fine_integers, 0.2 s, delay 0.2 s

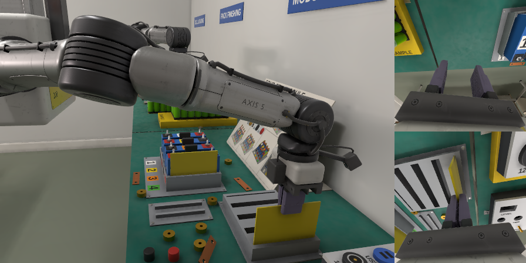R 615 -471 864, 0 0 -100, 5 -100 0, 2. L 460 200 989, 0 0 -100, -20 -98 0, 46. Base. Camera 367 -904 1164, 15 94 -32, 99 -15 2
61496,-47136,86432,31399,798,-39,223,45987,19958,98911,-31252,3185,-48,4595,0,0,0

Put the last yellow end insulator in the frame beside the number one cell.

61464,-47123,88776,31406,793,-32,21,45986,19932,98919,-31253,3186,-48,4595,-7,1,1
